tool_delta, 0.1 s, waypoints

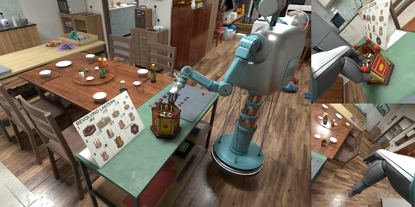R 586 236 1747, 0 100 0, -62 0 78, 96, tips 15 -12 123, 21 106 124, 4 106 125. L 115 735 1126, -7 100 -2, 59 6 80, 37, tips 15 -21 125, 21 -73 126, 4 -73 125. Base. Camera 927, 0 55 83, 100 0 0

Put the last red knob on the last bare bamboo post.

R500500501500500500500 L501498470500500500501t500500500i500500500m500500500 B500501500
